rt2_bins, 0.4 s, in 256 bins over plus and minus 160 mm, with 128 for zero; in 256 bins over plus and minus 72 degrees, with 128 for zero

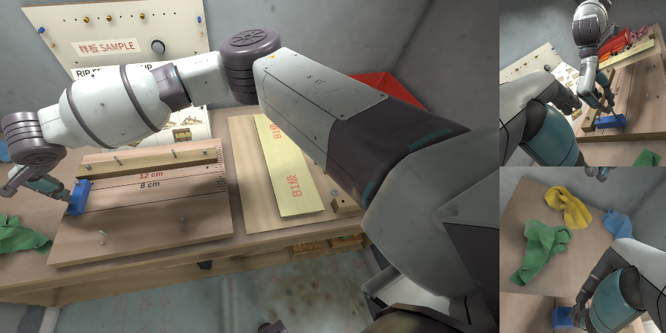R 643 297 126, -3 0 -100, 67 74 -2, 0, tips 22 42 152, 25 69 155, 9 55 79. L 635 512 241, 9 -33 -94, -22 91 -35, 119, tips 21 14 152, 30 -130 154, 6 -130 154. Base. Head -27 54. Camera 142 -34 656, 53 -27 -81, -46 -89 0

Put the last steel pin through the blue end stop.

0 128 128 120 128 128 128 255 128 128 128 128 128 128 128 128 128 128 128 128 128 128 128 0 128 128 128 128 128 128 128 128 128 128 128 128 128 128
